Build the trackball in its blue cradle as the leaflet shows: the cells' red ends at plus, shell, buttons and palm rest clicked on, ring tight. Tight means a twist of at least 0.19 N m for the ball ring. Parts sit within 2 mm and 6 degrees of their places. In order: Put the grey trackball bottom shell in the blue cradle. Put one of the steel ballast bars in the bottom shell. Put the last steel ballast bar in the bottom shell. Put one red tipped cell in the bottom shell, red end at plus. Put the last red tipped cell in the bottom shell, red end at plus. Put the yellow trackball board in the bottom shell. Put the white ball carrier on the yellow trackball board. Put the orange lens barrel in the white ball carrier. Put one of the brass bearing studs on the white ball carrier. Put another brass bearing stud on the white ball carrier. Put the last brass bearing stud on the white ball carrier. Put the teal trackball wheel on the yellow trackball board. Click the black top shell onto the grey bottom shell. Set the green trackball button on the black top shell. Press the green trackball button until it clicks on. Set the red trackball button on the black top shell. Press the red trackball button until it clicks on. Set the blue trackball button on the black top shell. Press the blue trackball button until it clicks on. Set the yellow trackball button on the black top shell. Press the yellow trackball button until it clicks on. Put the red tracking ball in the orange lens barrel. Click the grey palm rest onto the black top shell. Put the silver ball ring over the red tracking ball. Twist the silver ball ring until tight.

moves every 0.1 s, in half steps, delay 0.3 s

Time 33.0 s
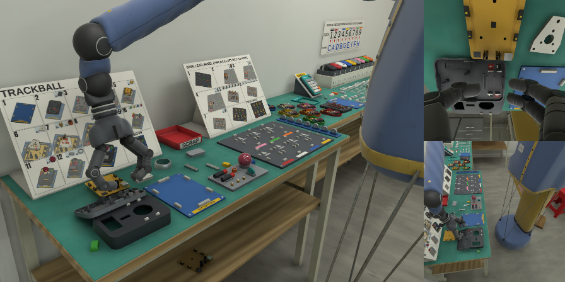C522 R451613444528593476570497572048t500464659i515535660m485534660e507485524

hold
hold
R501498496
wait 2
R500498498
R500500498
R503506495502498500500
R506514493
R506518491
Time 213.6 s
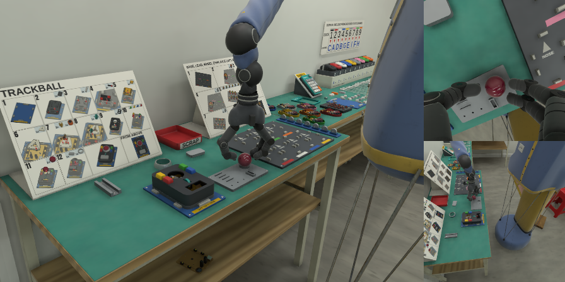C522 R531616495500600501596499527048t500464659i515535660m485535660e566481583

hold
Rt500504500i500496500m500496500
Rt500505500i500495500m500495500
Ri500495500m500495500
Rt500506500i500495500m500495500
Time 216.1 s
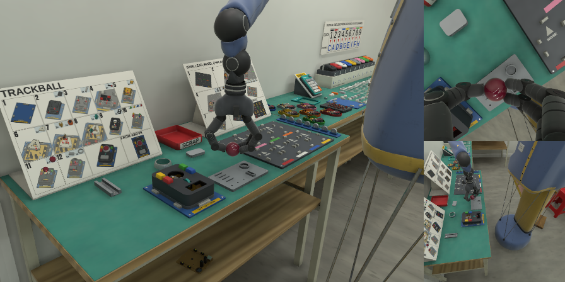C522 R518606486500600501600500501035t500471659i515528660m485528660e556474577

R408494433500556500500
R411502436501554502500
R425514446501546502500
R441520458500536502500
R464524472500522502500
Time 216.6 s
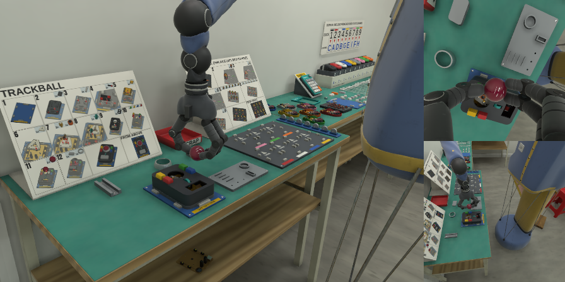C522 R490603467501600501584500445035t500471659i515528660m485528660e530475556

R483524485500510502500
R495514495
hold
hold
R501498496
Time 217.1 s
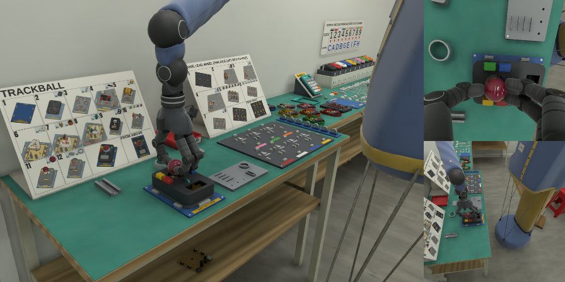C522 R480609461501600500571499430035t500471659i515528660m485528660e524481549

hold
hold
R500502498
R500508498
R503510497e496504499
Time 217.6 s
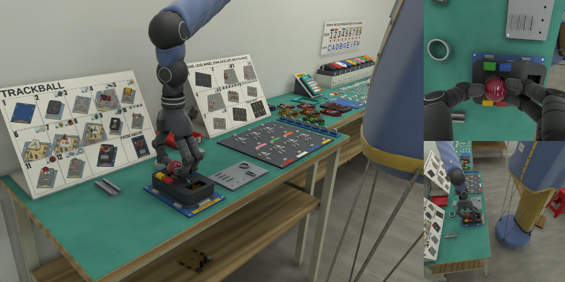C522 R480609460500600500572500430035t500471659i515528660m485528660e524482549

R503508497502502500500
R500504498
hold
R500500498
R500500498
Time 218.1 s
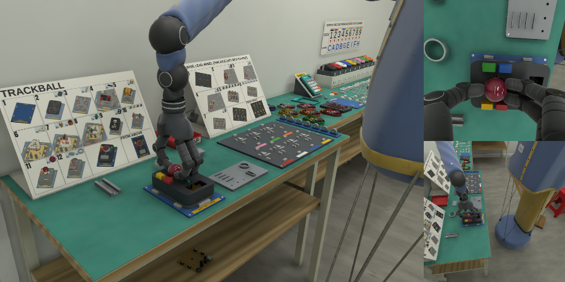C522 R480612460500600501571500430035t500471659i515528660m485528660e523482548

hold
hold
Rt500503498i500497499m500497499
Rt500501500i500499500m500499500
Rt500499500i500501500m500501500
Rt500498500i500502500m500502500
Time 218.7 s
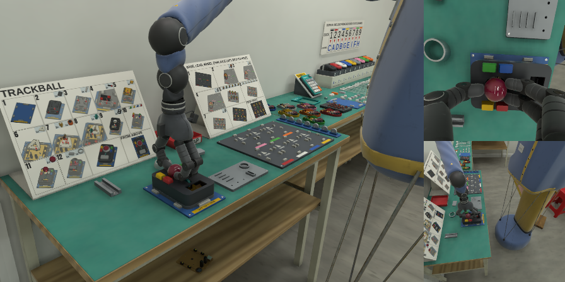C522 R480612461500600501571500430035t500471659i515528660m485528660e523483548

Rt500497500i500503500m500503500
Rt500495501i500504500m500504500
Rt500496500i500504500
hold
Rm500501500
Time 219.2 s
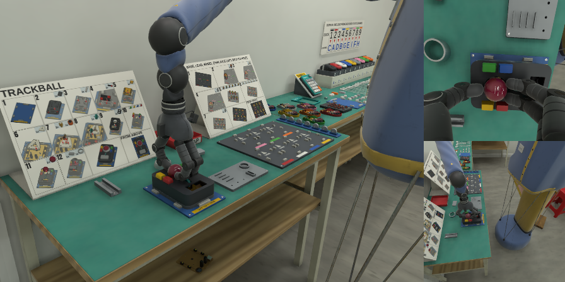C522 R480612461500600501571500430040t500468659i515531660m485531660e523483548

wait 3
R501494496
R501484496
R500474498
R500466498
R502460500t500503500i500496500m500496500
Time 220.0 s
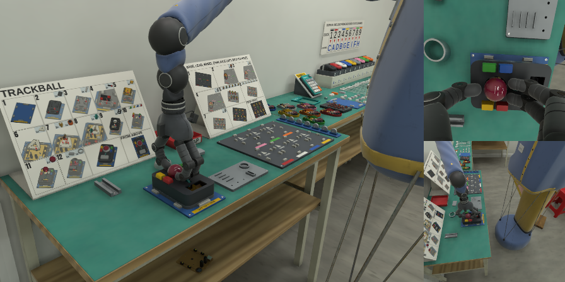C522 R480612460500600501571500430047t500465659i515534660m485534660e523483548

R507466520t500504500i500495500m500495500
R513478545501502502500m500496500
R521492571503504503500t500502499i500499499m500499499e550490554
R528502594503504503500t500504499i500498499m500498499e564494564
R529512604505506503500t500501500i500499500m500499500e573498570
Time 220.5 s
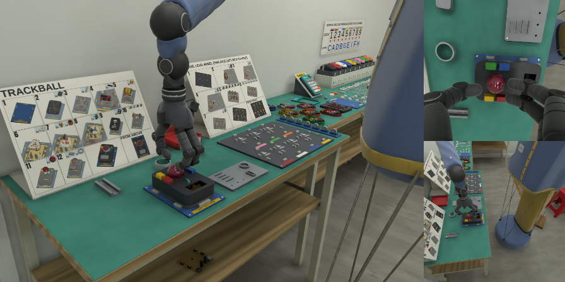C522 R481604463500600501571501430042t500467659i515532660m485531660e526477551

R529518604505506503500e574504566
R529522603505506503500m500501500e573510560
R529524603505506503500e574510556
R529528603505504503500
R527528602505504505500
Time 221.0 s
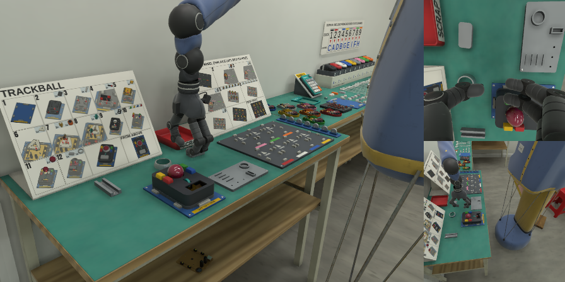C522 R488606491496600505567506426036t500470659i515529660m485528660e547476571

R527532589505504503500
R522530574505504503500e552518530
R513526547e532514519
R508522525501502502500e520512511
R504512509e509512506
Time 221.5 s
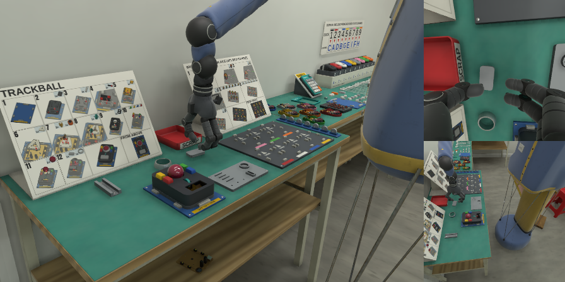C522 R495614516494599508564510424037t500469659i515529660m485529660e563480582

R502502500
hold
hold
R501500496
R501504496
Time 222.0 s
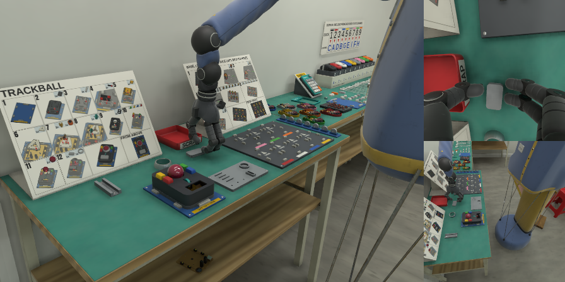C522 R497619524492599510563512423037t500469659i515529660m485529660e569482585

R500510498
R500512498
R500506498
hold
Rt500504500i500496500m500496500
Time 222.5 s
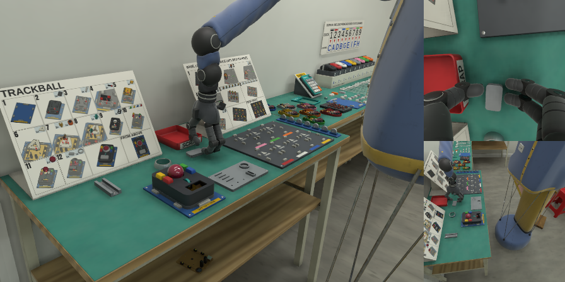C522 R497621524492599510563512423037t500469659i515529660m485529660e568483584

Rt500505500i500495500
Rt500505500i500495500m500496501
Rt500503500i500495500m500496501
Rt500502500i500497500m500496500
Rt500499500i500499500m500499500
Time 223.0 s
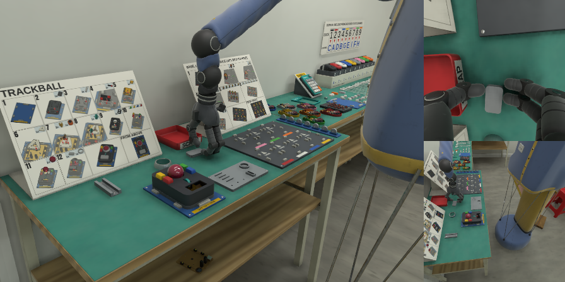C522 R497622524492599510563512423031t500472659i515526660m485527660e568484584

Rt500500499i500498499m500498499
Rt500502500i500499500m500499500
Rt500501499m500498499
Rt500502500m500499500
Rt500501500
hold
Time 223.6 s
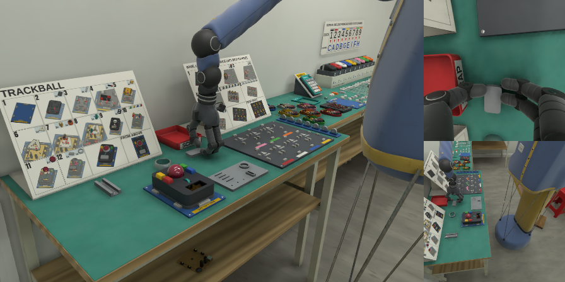C522 R497622524492599510563512423024t500475658i515521660m485522660e568484584

hold
R517498492
R531498485
R533496484
R528496487t500496500i500505500m500504500
R517498492t500495500i500506500m500505500
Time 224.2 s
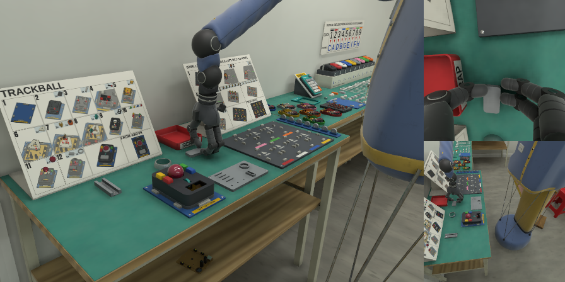C522 R499622523492599510563512423022t500477658i515521660m485521660e570484585

hold
Ri500502500
Rm500501500
hold
hold
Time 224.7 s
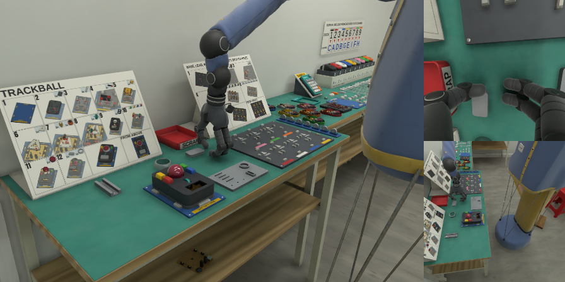C522 R504622521492599510563512423031t500472658i515527660m485526660e571484586

hold
R501488496
R499478496t500496500i500504500m500504500
R492472492495500495500t500495500i500505500m500506500
R485474488488500489500m500505500e493482496
R485494488488500489500
R488512491490500491500i500501500
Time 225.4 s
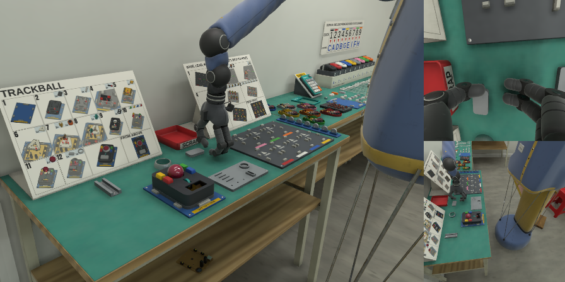C522 R504619521493599509563512423036t500470658i515529660m485528660e571483586

R495512495
hold
hold
hold
R491490510507498506500t500503500i500497500m500497500
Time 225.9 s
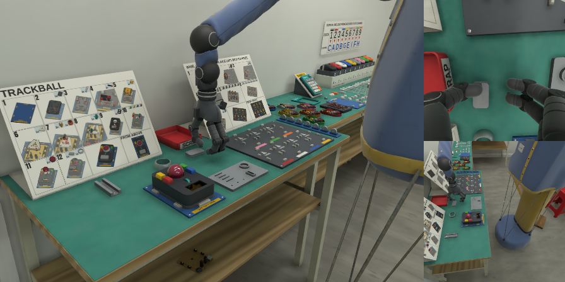C522 R501619519500600501563500423042t500467658i515532660m485532660e569483585

R482486522512496509500i500498500m500498500
R481494524512496509500i500498500m500497500
R487504519510498509500m500499500
R494504509507500506500t500499500
Rt500500501
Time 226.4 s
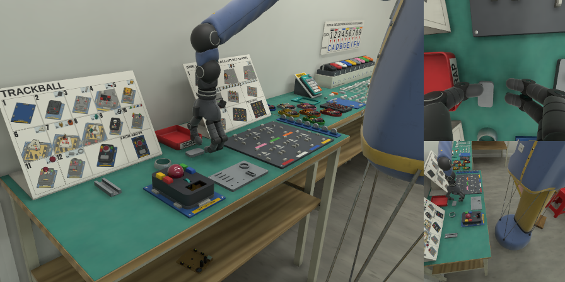C522 R499618521496600505564506424039t500469658i515530660m485530660e569481585

hold
hold
R500500498
R498506500t500500499
R498512500500498500500
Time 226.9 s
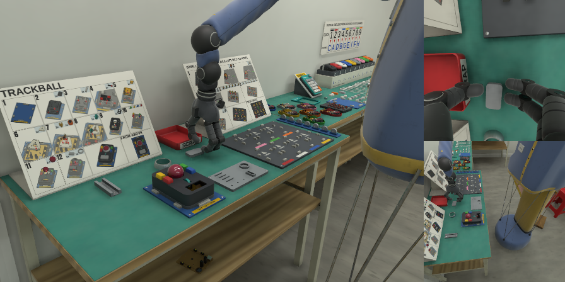C522 R497619524492599510565512425037t500469659i515529660m485529660e569482584

R500512498
R503506497
hold
hold
R500498498t500504500i500496500m500496500
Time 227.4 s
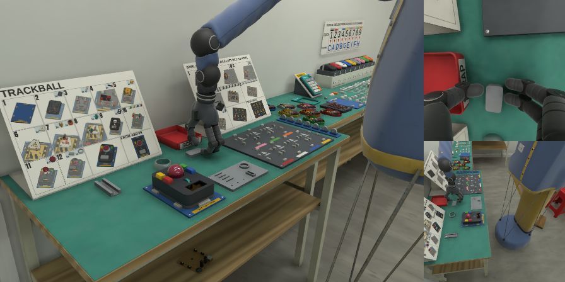C522 R496622525492599510565512425037t500470658i515529660m485529660e568483584

Rt500505500i500495500m500495500
Ri500495500m500495500
Rt500503500i500495500m500495500
hold
Rt500502500
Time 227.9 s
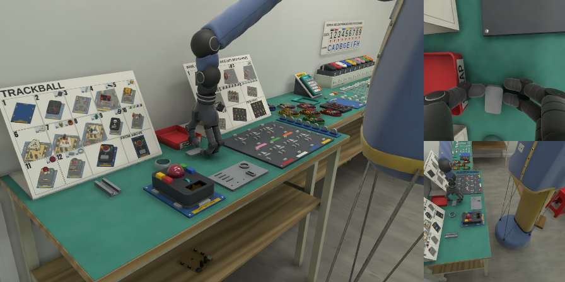C522 R496622525492599510565512425028t500474658i515525660m485525660e568484584

Rt500499500
Rt500501499i500497499m500497499
Rt500499500i500499500m500499500
Rt500502499i500498499m500498499
Rt500501501i500501501m500501501
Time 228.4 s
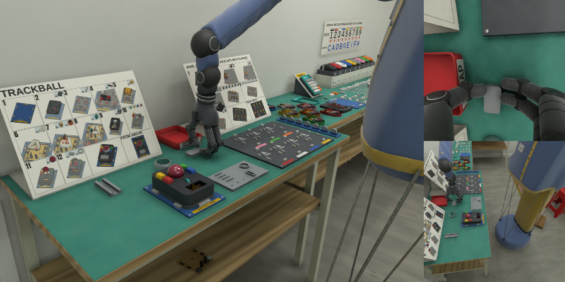C522 R496622525492599510565512425024t500475658i515521660m485522660e568484584

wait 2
R512496486i500501500m500501500
R523496475
R525496473e500500502
R522498477t500497500i500504500m500504500
R514498485t500496500i500505500m500505500
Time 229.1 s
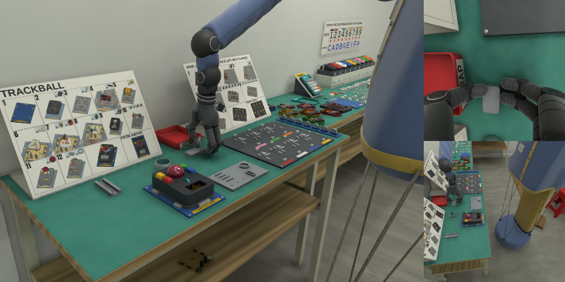C522 R498622523492599510565512425022t500477659i515521660m485521660e568484584

Rt500496500
hold
hold
hold
hold
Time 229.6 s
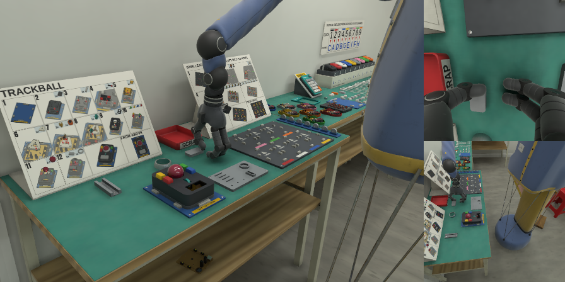C522 R502622519492599510565513425030t500473659i515526660m485526660e568484584

hold
R501488496
R499478496t500497500i500503500m500503500
R492472492493500494500t500494500i500506500m500506500
R485474488488500491500m500505500
R485492488488500491500
R488512491490500491500
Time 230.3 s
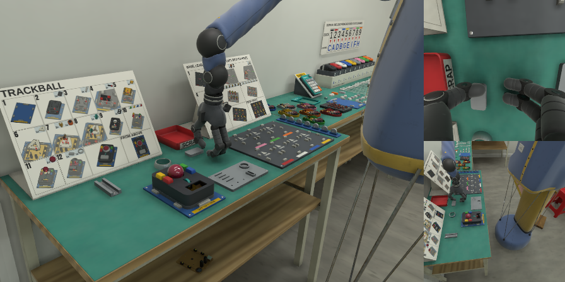C522 R502620519492599510565512425033t500472659i515527660m485527660e568483584

R494512492
hold
hold
hold
R500490498t500496504i500507507m500507507
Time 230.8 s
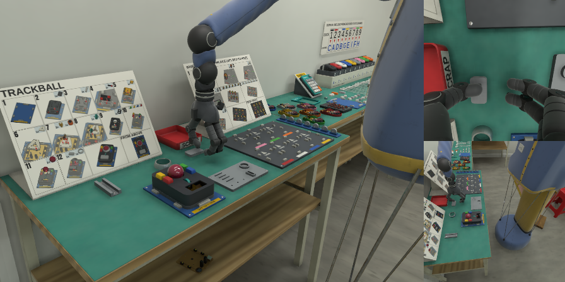C522 R499619517500600501566500425043t500466659i515532660m485532660e567483584

R500484498t500492512i500508514m500509514
R499482498t500488516
R494484499t500491511i500503507m500503507
R488488499500496498500t500494505i500505504m500504504e491490496
R482492499500492498500t500498501e484488492
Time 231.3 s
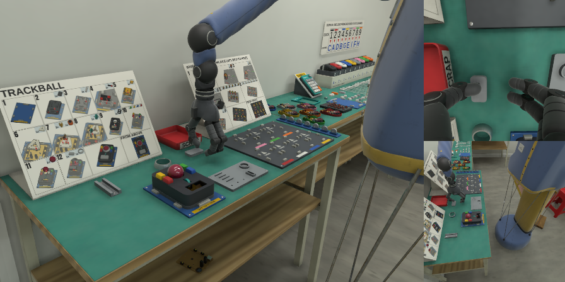C522 R499618517500600500566501425058t500460667i515540671m485540671e567482584

R481496501t500501499e487500493
R484500504t500501499e495506497
R491502504
R493502502
R496510499
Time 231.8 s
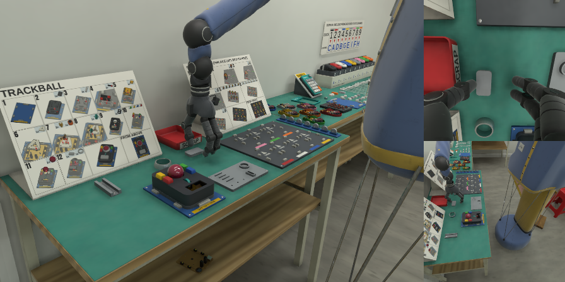C522 R495616517500600501568500427070t500452676i515545677m485545677e564480582

R501518496
R507512489
R514504485
R517498482
R518498480
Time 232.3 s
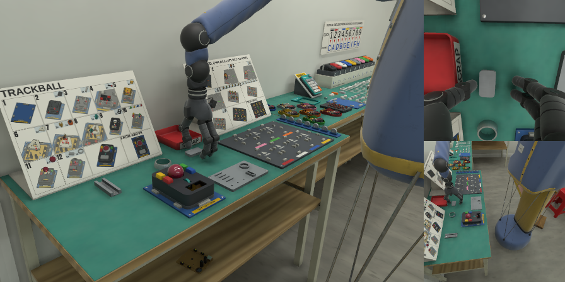C522 R493619518501600500568500427070t500453675i515546677m485545677e563482582

R516498479
R515496483t500504495i500496494m500496494
R508494494t500509489i500488483m500488483
R499494504t500511485i500489485m500489485
R497496514t500508494i500501501m500502501
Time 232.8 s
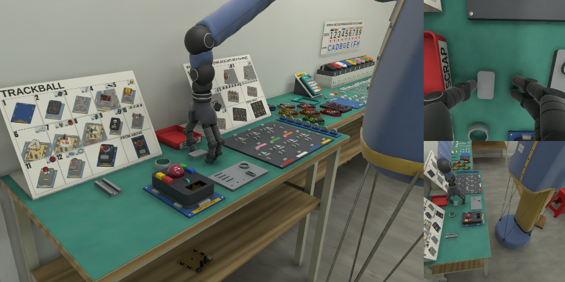C522 R497620514500600501568500427070t500453675i515546677m485545677e563483582

R498496516t500501500i500502504m500502504
R500496515t500497501i500497496m500497496e507496504
R499498510t500498496i500497493m500497493
R500500506t500503495i500498495m500498495
R501502502t500501498i500502501m500502501
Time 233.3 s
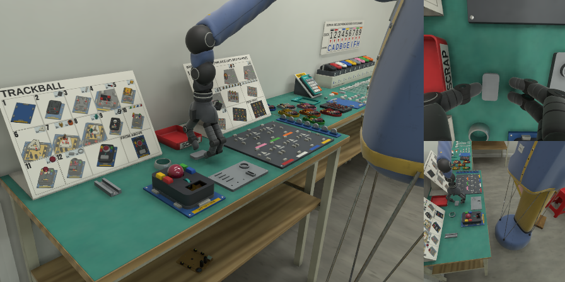C522 R498619516500600501568500427050t500465663i515538668m485538667e565483583

R500496500t500502499i500500501m500500501
Rt500500501i500501500m500501500
Rt500500501i500498498m500498498
Rt500501501i500497498m500497498
Rt500503499i500496498m500496498
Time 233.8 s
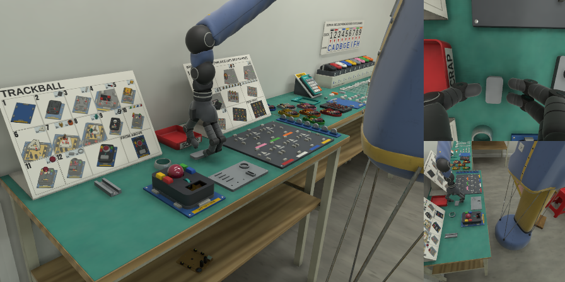C522 R497619518500600500568500427046t500465659i515534662m485534662e566482583

Rt500501498i500499500m500499500
R500502498t500502498i500499500m500499500
R501506496t500499500i500501501m500501501
R503510497t500499500
R502512499
R500508498
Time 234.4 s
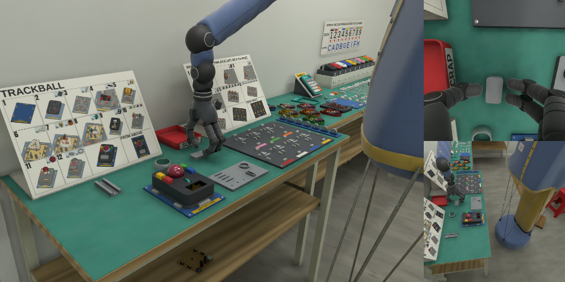C522 R497620518500600501568500427042t500467659i515531660m485531660e566482583

hold
hold
Rt500505500i500495500m500496500
Rt500509500i500492500m500492500
Rt500503499i500498499m500498499
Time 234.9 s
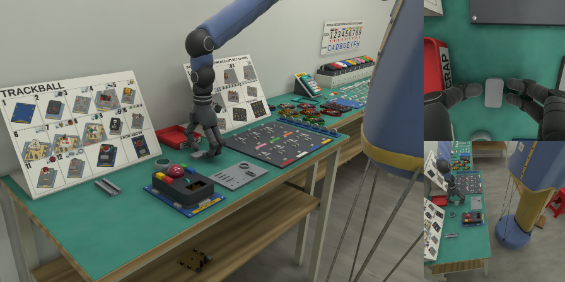C522 R497622518500600501568500427043t500466659i515532660m485532660e565484583

Rt500501500i500497500m500497500
Rt500502500i500495500m500495500
Ri500495500m500495500
Rt500504500i500495500m500495500
Rt500500499i500499500m500499500
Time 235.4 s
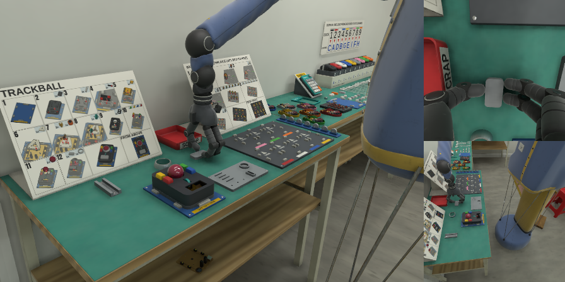C522 R497622518500600501568500427032t500472659i515526660m485527660e565484583

Rt500502498i500497498m500498499
Rt500505497i500495497m500496498
Rt500507497i500494497m500495498
Rm500495498
Rt500508497i500493498m500494498
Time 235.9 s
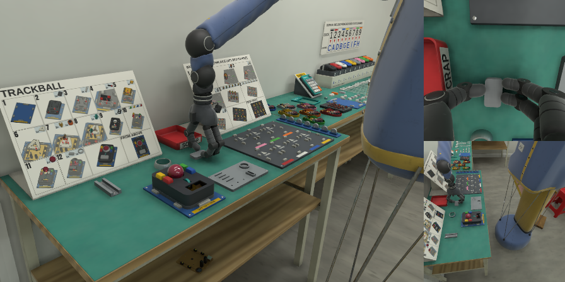C522 R497622518500600501568500427027t500473658i515523660m485523660e565484583

hold
hold
R500480498
R501464494
R501456473
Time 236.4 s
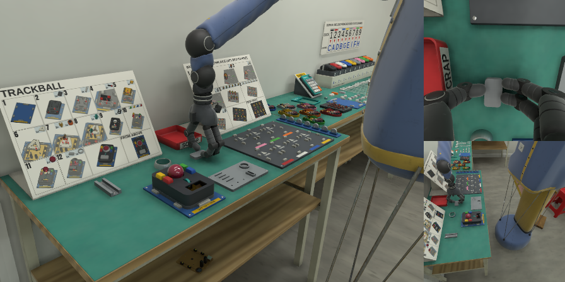C522 R497622518500600501568500427027t500473659i515523661m485523660e565484583

R501458447e475482485
R499462417e453480474
R500468397500498500500
R500470386
R501476383500498498500
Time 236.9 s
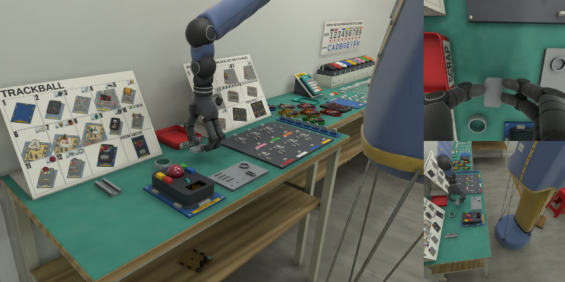C522 R498613510500600501568501427027t500473659i515522661m485522660e563480582

R501480383e422498443
R501484383500498500500e421496436
R501484383500496500500
R501488385
R502498395
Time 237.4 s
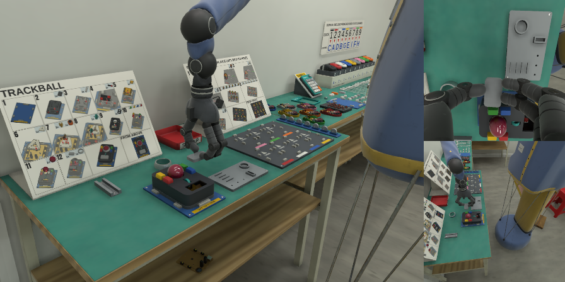C522 R498607479500600501569501428027t500473659i515522661m485522660e543478568

R501502409498498500500e447514441
R500508436
R501512463
R503510482
hold
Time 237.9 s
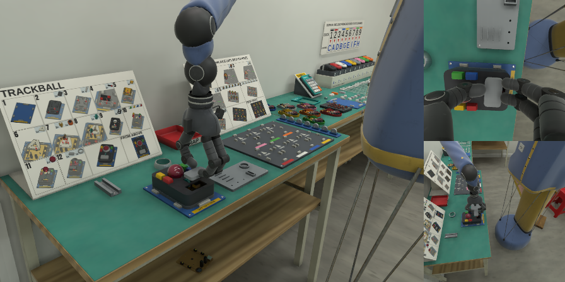C522 R497607450500600501571500430027t500473659i515522661m485522660e521480546

hold
hold
R501502496500498500500
R503508497502498500500
R503514497
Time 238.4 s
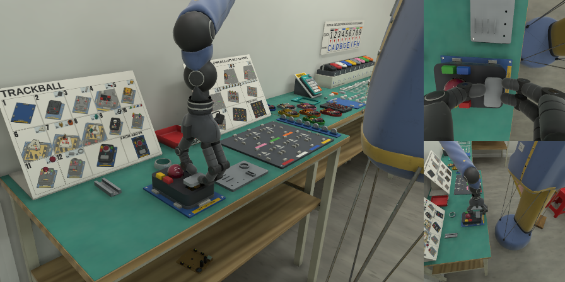C522 R497608448500600500571500430027t500473659i515522661m485522660e520482544

R501514496
R500514498
R500514498
R500514498
hold
